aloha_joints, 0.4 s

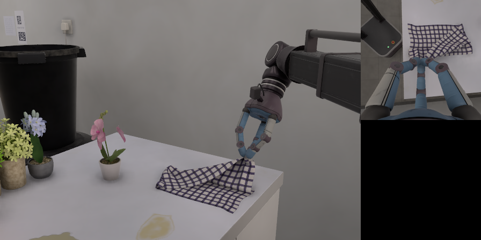R joints 4 124 124 28 -111 -14, 657 66 1063, -32 47 -82, 93 31 -19, 0, tips 0 -9 148, 5 4 148, -6 4 147. Torso joints 786. Camera -77 369 1367, 94 -18 -28, -19 -98 0
[0.071, 0.124, 0.124, 0.492, -1.934, -0.240, 0.00, 0.000, -0.009, 0.148, 0.005, 0.004, 0.148, -0.006, 0.004, 0.147, 0.786]

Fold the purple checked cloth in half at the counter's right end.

[0.074, 0.128, 0.128, 0.312, -1.813, -0.298, 0.07, 0.000, 0.007, 0.139, -0.015, -0.008, 0.134, 0.012, -0.007, 0.134, 0.786]
